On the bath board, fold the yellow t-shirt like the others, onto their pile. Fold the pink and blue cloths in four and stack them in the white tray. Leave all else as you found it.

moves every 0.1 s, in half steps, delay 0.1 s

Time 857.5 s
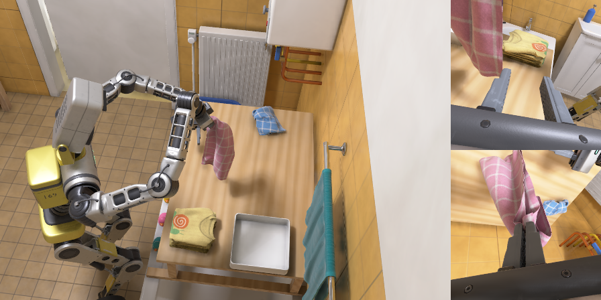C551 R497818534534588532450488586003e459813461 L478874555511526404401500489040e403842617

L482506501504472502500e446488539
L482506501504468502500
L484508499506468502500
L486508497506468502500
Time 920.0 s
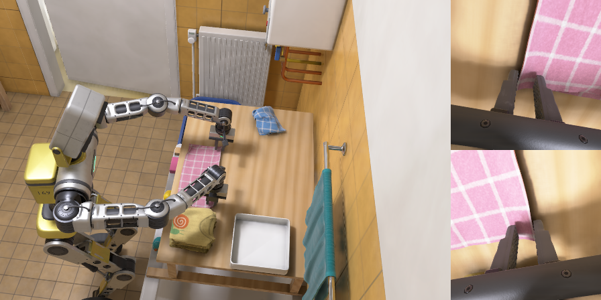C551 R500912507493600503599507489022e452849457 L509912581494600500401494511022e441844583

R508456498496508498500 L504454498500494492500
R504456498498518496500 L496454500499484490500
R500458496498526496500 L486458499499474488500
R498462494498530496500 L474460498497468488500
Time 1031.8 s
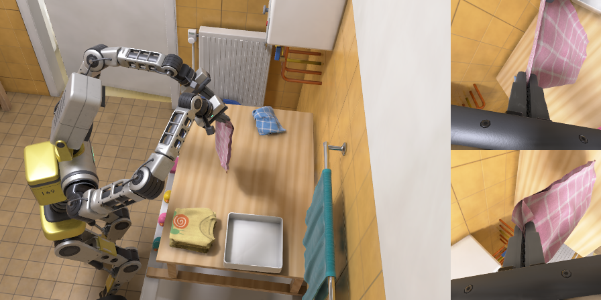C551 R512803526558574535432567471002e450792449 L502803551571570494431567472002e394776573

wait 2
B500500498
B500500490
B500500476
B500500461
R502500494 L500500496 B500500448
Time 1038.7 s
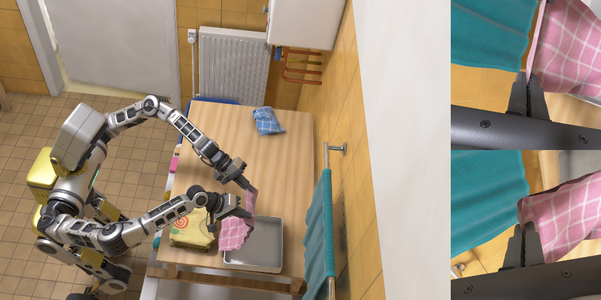C551 R536845449583556501444583506002e426826418 L538845476574553459444583507002e447815549

R538530496499500486500 L538530498499500486500e520532493
R538530494499500486500 L538530496499500486500e519534491
R536530494499500486500 L536528496499500486500e519538491
R530524496499502488500 L532524498499500488500e514532493
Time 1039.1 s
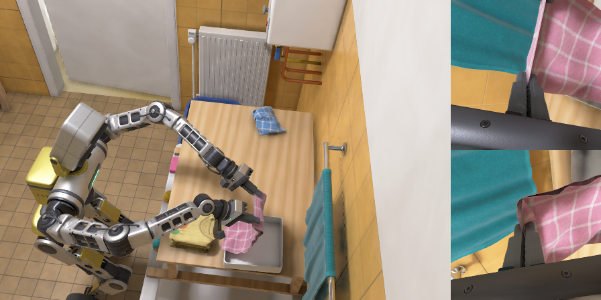C551 R543851449587548501452587505002e429832420 L546851475578546458451587506002e451823547

R520516497498502492500 L522516499499500490500e510524495
R510508499498500496500 L510506501
hold
hold
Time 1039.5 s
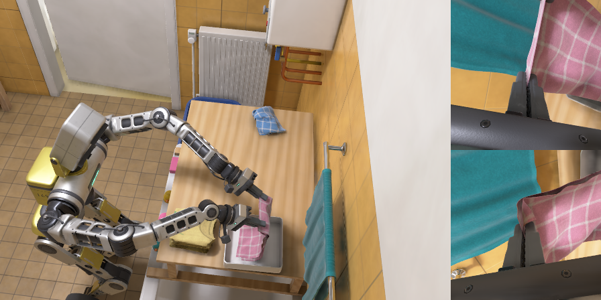C551 R547854448590544501456590505002e430834421 L550854475581542458456590505002e452826547

hold
hold
hold
hold
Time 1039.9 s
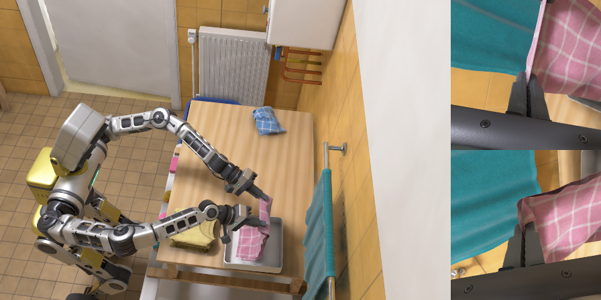C551 R547854448590544501456590504002e430834421 L549854475581542458456590505002e452826547

hold
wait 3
R508506498500500496500 L510506501500500496500
R518512497500502492500 L518514499498498492500e508520494
R526522496499502488500 L526524500499498490500e512532493
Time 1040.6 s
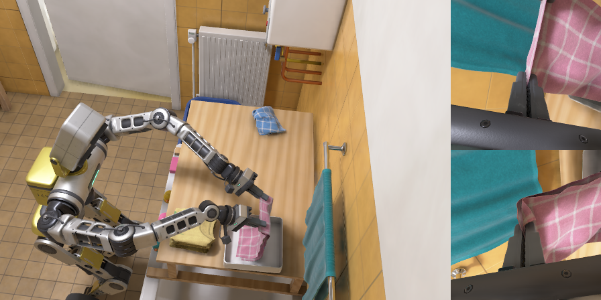C551 R548855448591542500458591505002e431835422 L551855474582539458459591505002e453828546

R530530494499500486500 L532528500499500486500e515542491
R532534494499500486500 L532532498499500484500e515548489
R530536494499502486500 L530536498499500484500
R526536496499502486500 L528536500499500486500
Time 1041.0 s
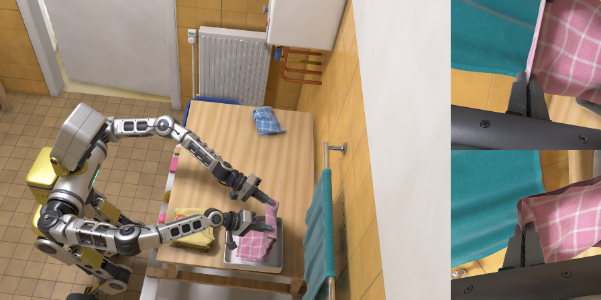C551 R555862447595532500468595504002e434842425 L557862474585530458468595504002e456837543

R524538495499502488500 L526538500499500488500
R522540495499500490500 L524540499499498490500
R520542495498500492500e509554519 L520542499498500492500
R512544497e505550512 L512544501
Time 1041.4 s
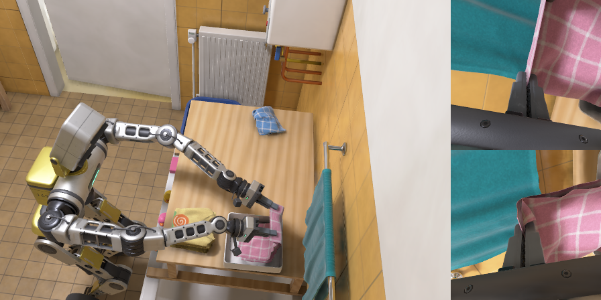C551 R559870447597525500475597503002e436851429 L562870473587524458475597503002e457847539

R502546496500502502500e504532506 L502546500500500504500
R490544497501502512500 L490544501501498512500
R478544499503502520500 L478544505503500520500
R468546502503500524500 L470546506503500524500
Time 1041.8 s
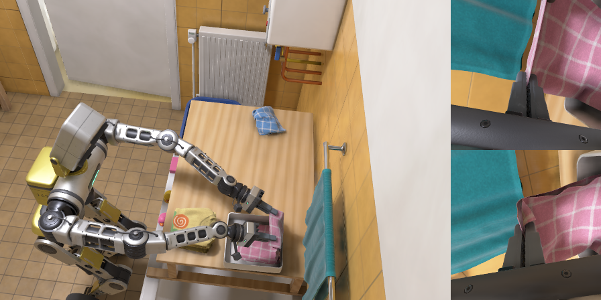C551 R558880447595532500468595504002e436855428 L561880473585531458467595503002e457850540

R464546502502500526500 L466546506502500526500e505488522
R464544500502500526500 L466546506504500526500e503494522
R466542502502500526500 L466542506502500526500
R464540502502500526500 L464540506503500524500
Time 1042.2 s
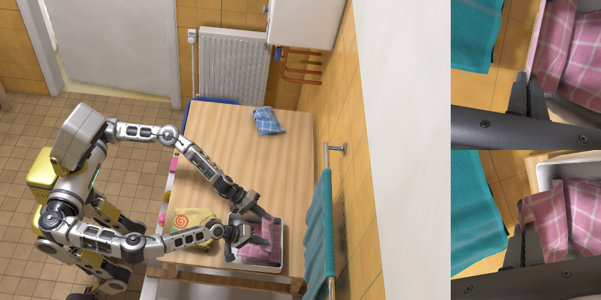C551 R550890448586551501449586506002e435854423 L553890475577549459449586505002e458848544

R464538502502500526500 L466538506503500524500
R470532500501500522500 L470530504503500520500
R478522499501500516500 L476522503501500516500
R486512499 L488512501502500508500
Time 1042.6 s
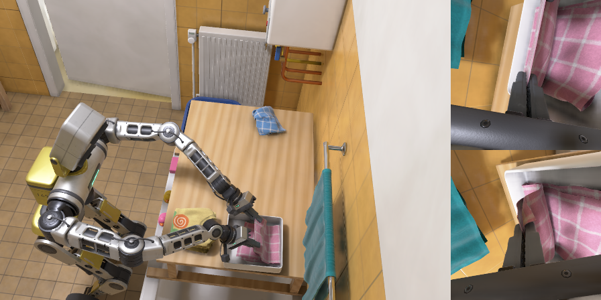C551 R544895449579561502439579507002e434853421 L547896475571558460439579506002e458847546

R494504498500502504500 L496504502
R498502498
hold
hold
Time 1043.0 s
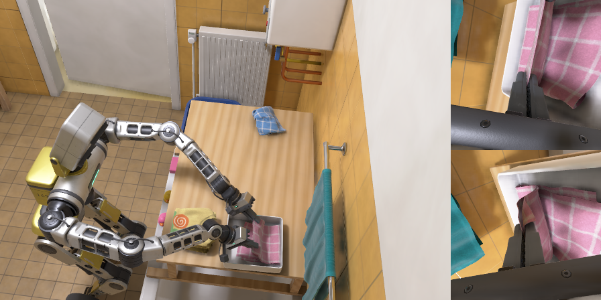C551 R544896449578562502438578508002e434853421 L546896475570559460438578507002e458847547

hold
R494506500500500506500 L496504502500500506500
R488512499499500512500 L490512503501500510500
R480522501501500518500 L482520505501500516500
R474528500503500522500 L476526505503500522500
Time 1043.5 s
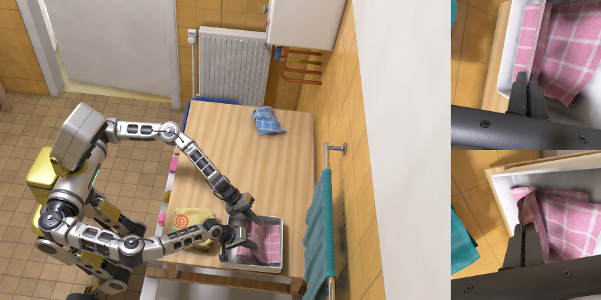C551 R541898449574568502432573508002e434854421 L544899475565564460433573507002e458848547

R472532500503500524500 L474530504503502524500
R474532500500500526500 L474532504503502524500
R474534500500500526500 L478532507502500526500
R474532500502500526500 L478530505502498526500
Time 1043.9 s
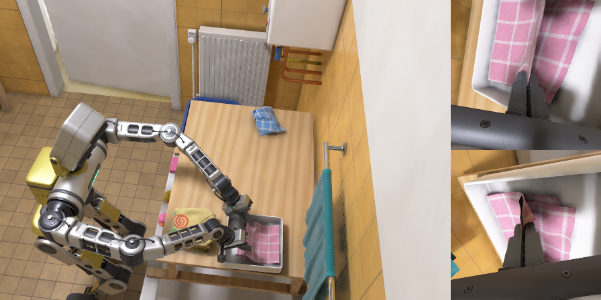C551 R536905450561579503421560509002e435855423 L539905476552576461420560509002e458851546

R478528499503500522500 L480526503503500520500
R484520499501500516500 L486520503503500514500
R492510500499500510500 L494510504501500510500
hold
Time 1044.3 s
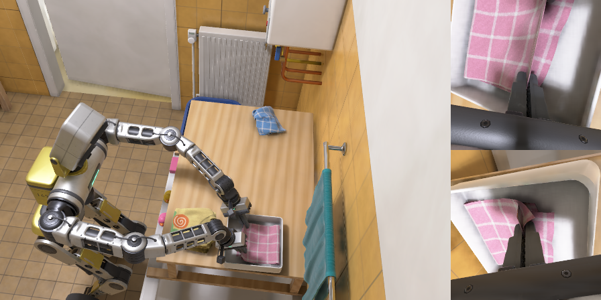C551 R533909450551586505414550510002e436857427 L536909476543582462414550510002e458854544

L500500502500500500500
L500500502
hold
R498502498500500500516 L502498502500500500516
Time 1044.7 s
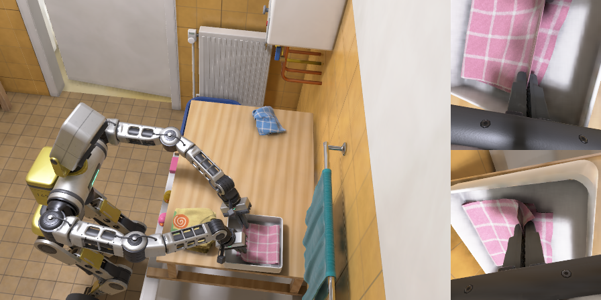C551 R533909450550586505414550509002e436857427 L536909476543582462414550510002e458854544

hold
hold
hold
hold
hold
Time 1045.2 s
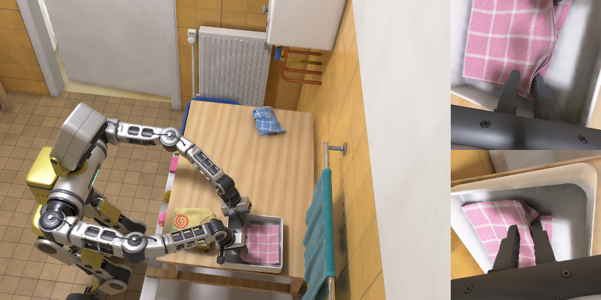C551 R532910449550586505414550510018e436857426 L536909477543582462414550510018e458854544

hold
hold
R496494502 L494496500
R490488503 L488492499
R482480503 L482484501500498498500
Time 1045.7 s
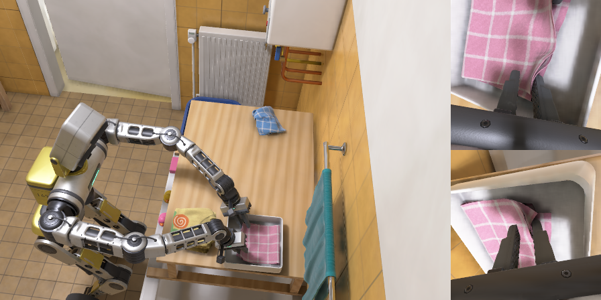C551 R531908450550586505414550510018e435856425 L534908477543582462414550510018e458853546

R478476503 L476478501
R476472501 L476474503
R476474503 L476474503
R478472503 L478472503
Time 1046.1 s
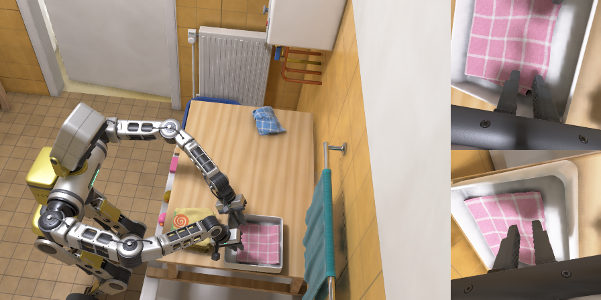C551 R526902451551586505414550509018e433851418 L529903477544582463414551509018e458847551

R480472503 L480470503500500502500
R482470501500500502500 L482470503
R484470503 L484470501500500504500
R484468501502500504500 L484470501
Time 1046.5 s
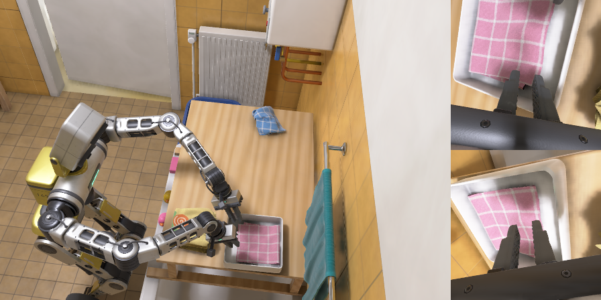C551 R523897451550587505414549509018e431847415 L526897478543582463413549509018e458842554

R484468501 L484468501
R486466501500500502500 L486466501502500502500
R488466501500500502500 L488466501
R492474500 L490472499500502502500
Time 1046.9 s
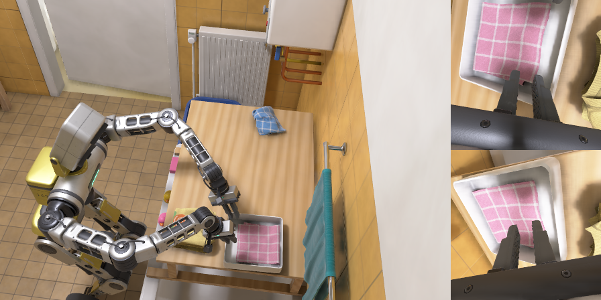C551 R519889451548588505413548510018e430844414 L522890478542583463413548510018e457838556

R494480502500500502500 L494480500
L498490500500500502500
hold
hold
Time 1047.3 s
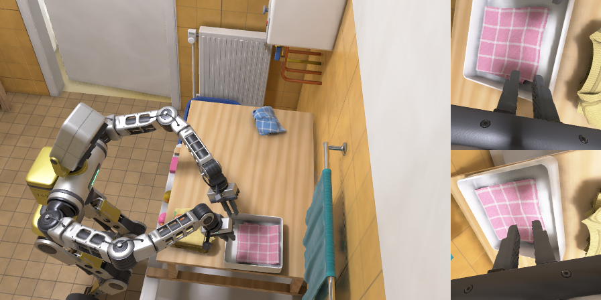C551 R519887451547588505412547510018e430842414 L522887478541583463412547510018e456837556

hold
L499496512498494498540e495486512
L498488526494486498540
R500498500 L496478542488478497528
L495474554486474497500
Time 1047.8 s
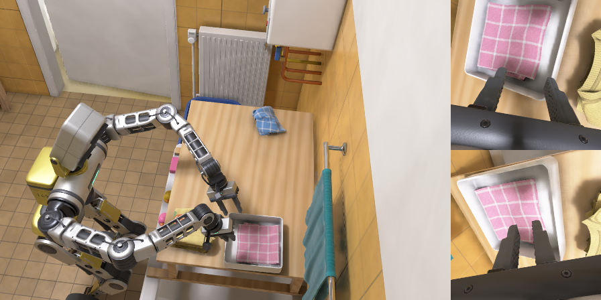C551 R519887451547588505412547510018e430842414 L521885483545581463413549499064e455833562

L496474560486472497500
L498476562486470497500
L498482564486470495500
L498486566486470495500
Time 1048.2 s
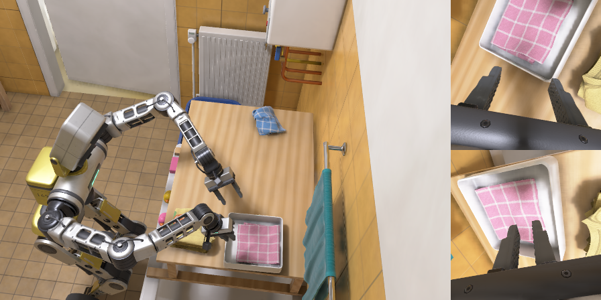C551 R519887451547588505412547510018e430842414 L521879496555576466417550476064e451828574

L500492568484470497500
L500496568484470497500e475490549
L500500572486470497500
L500500572486470497500
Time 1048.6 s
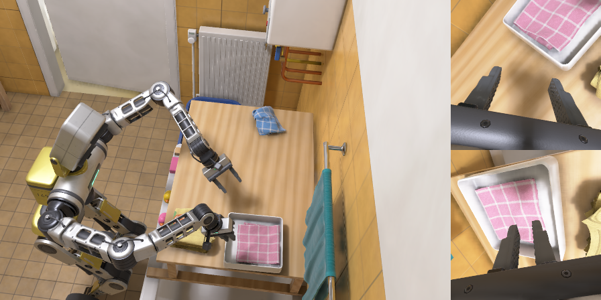C551 R519887451547588505412547510018e430842414 L521878509563571470425548455064e445826586

L501502576486470495500
L503500578486470495500
L501500578486470497500
L501502580486470497500e471514544
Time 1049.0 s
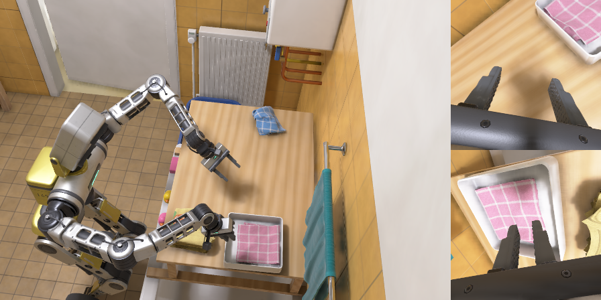C551 R519887451547588505412547510018e430842414 L521878525571566477438544435064e440830597

L503502582486470495500e469514544
L503502582484470495500e469518542
L503502582484470497500e471528542
L505504584486470497500e471540542
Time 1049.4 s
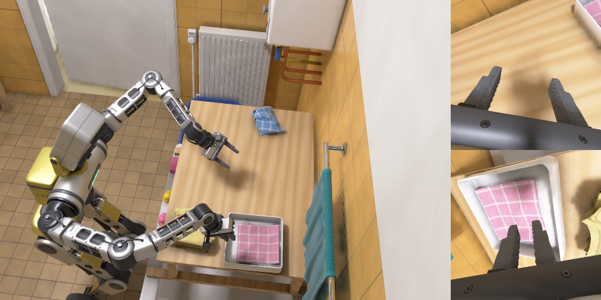C551 R519887451547588505412547510018e430842414 L522879545578562488458536417064e434834606

L507504589486470497500
L507504589486470497500
L507502589486470495500
L509504589486470495500
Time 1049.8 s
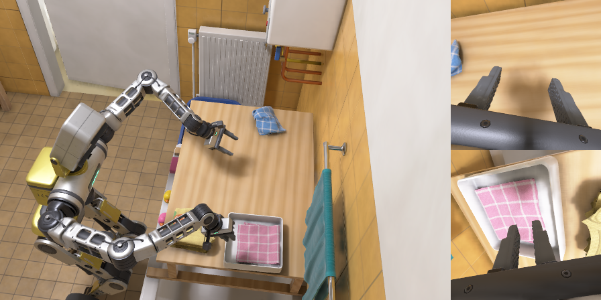C551 R519887451547588505412547510018e430843414 L524879564581559499479527406064e427841614

L513510591486470495500
L516512593486470495500e481514515
L518518593486472497500e485510511
L520522595486472497500e492512508
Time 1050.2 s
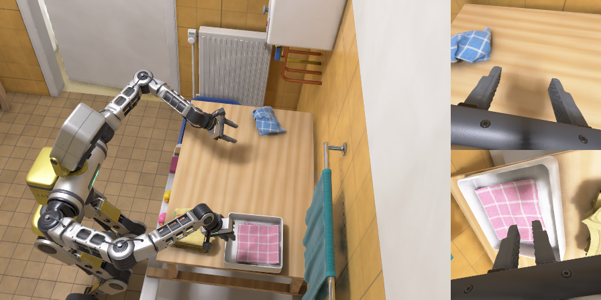C551 R519887451547588505412547510018e430842414 L527882581581557509498519402064e423845618

L524530598486470495500e496516506
L526532600486470495500e500512502
L528532600486470495500
L528532596486472497500
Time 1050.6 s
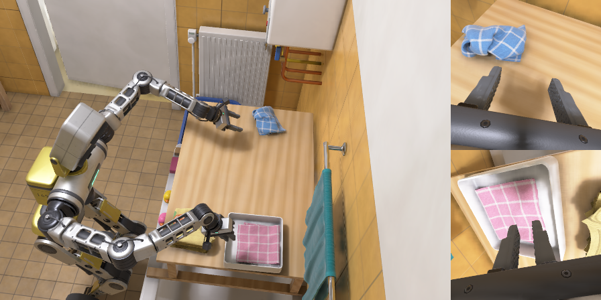C551 R519887451547588505412547510018e430842414 L532888602580557521520508402064e423847618

L525530580490478497500
L519520557492484498500
L510510531496490498500
hold
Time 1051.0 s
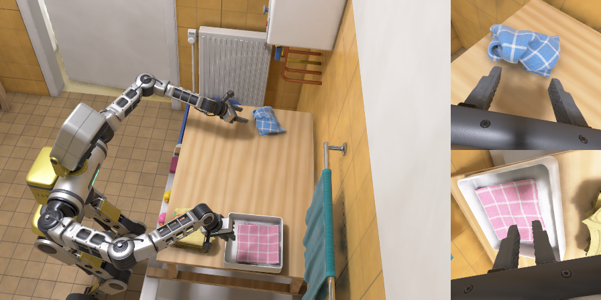C551 R519887451547588505412547510018e430842414 L537893618577558528535500406064e426849617

hold
hold
L506504506500502502494
L515510515
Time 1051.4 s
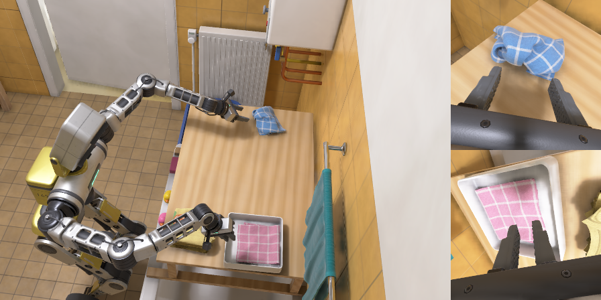C551 R519887451547588505412547510018e430842414 L538893618577557529535500406061e426849616

L525516522500502502500
L531520524498504504500
L535524526498504504500
L535526524500504502500
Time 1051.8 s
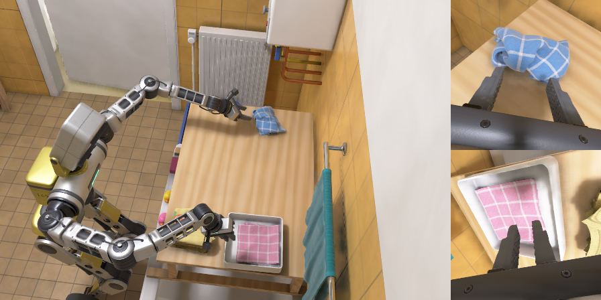C551 R519887451547588505412547510018e430842414 L543897623576560526533500406058e432850612

L535526520
L535526518
L535530514500500502500
L535532512
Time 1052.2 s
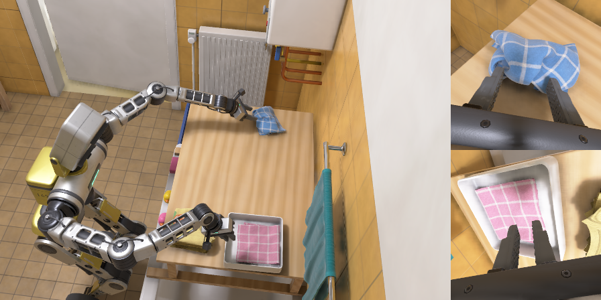C551 R519887451547588505412547510018e430842414 L551903627576560525532500405058e441855604

L529526510500500500500
L520520507
L510510505
L504504500
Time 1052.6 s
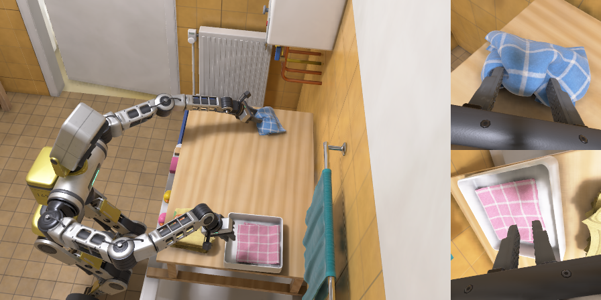C551 R519887451547588505412547510018e430842414 L556908629576561525532500405058e447861596

hold
hold
L500500500500500500490
L500500500500500500490
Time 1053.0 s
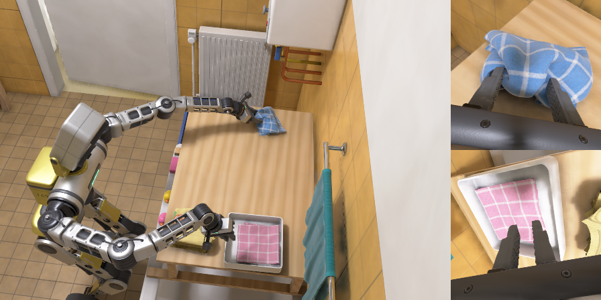C551 R519887451547588505412547510018e430842414 L557908629576560525532500405058e447862596

L500500500500500500490
L500500502500500500490
L500500500500500500490
L500500500500500500490
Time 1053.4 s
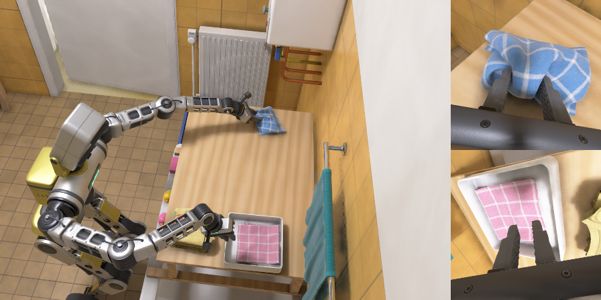C551 R519887451547588505412547510018e430842414 L557908629576560525532500405032e447862595

L500498500500500500490
L500500500500500500490
L500500500500500500490
L500500500500500500491
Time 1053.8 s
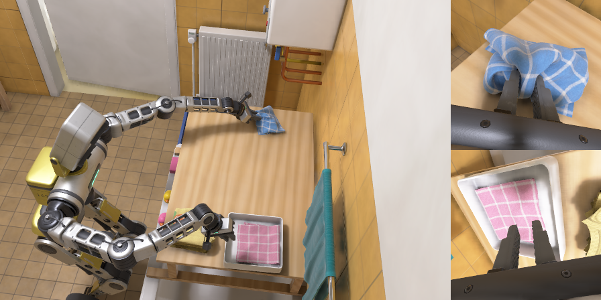C551 R519887451547588505412547510018e430842414 L557908629576560525532500405014e447862596

L500500500500500500493
L500500500500500500494
L500500500500500500494
L500500500500500500494
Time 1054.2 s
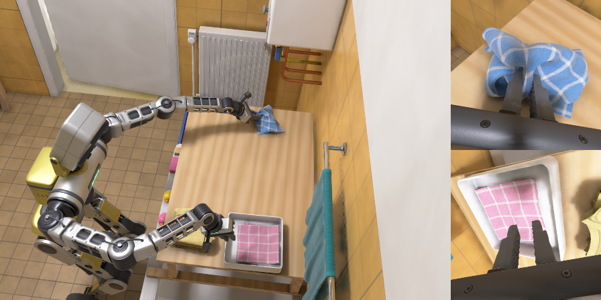C551 R519887451547588505412547510018e430842414 L557908629576560525532500405008e447862596

hold
hold
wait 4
L496484496
L490466493
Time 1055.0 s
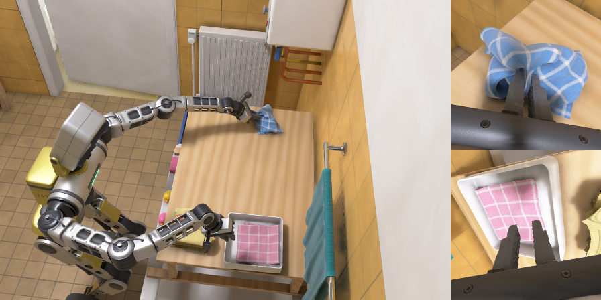C551 R519887451547588505412547510018e430842414 L556907628576560525532500405007e446860597

L483444489
L477434485e464440540
L475428482
L473428480
